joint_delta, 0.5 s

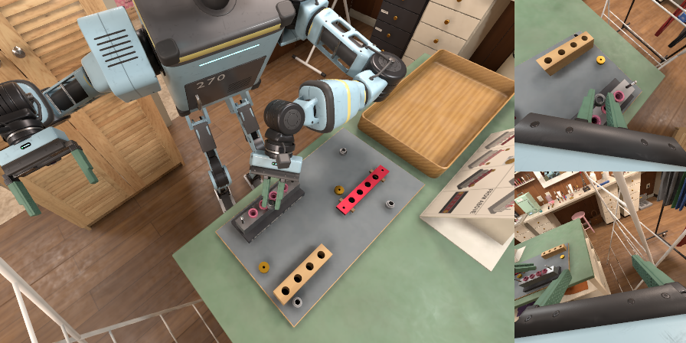R joints -12 51 79 143 -95 70 15, 363 -456 249, 87 12 -48, 9 -99 -8, 110. L joints 109 17 -82 109 -130 72 53, 524 -70 113, 50 -42 -76, -65 -76 0, 21. Torso joints 361. Base. Camera 761 -201 702, -48 20 -85, 46 89 -5

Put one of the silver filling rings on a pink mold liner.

R500499500500501499499500 L498422490456473514525480 B500500500
